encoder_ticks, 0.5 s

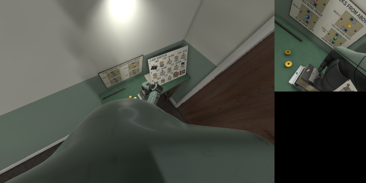R joints 37 3 94 31 -75 -56, 514 -189 89, 1 0 -100, 96 28 1, 13, tips 19 34 149, 21 77 150, 8 54 77, -13 51 68. Torso joints 805. Camera 91 -14 965, 44 -10 -89, -22 -98 0
2472,2081,3114,2397,1200,1410,13,19,34,149,21,77,150,8,54,77,-13,51,68,805

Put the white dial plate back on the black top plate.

2472,2082,3146,2393,1172,1427,29,19,24,149,20,88,150,8,52,88,-13,48,79,805
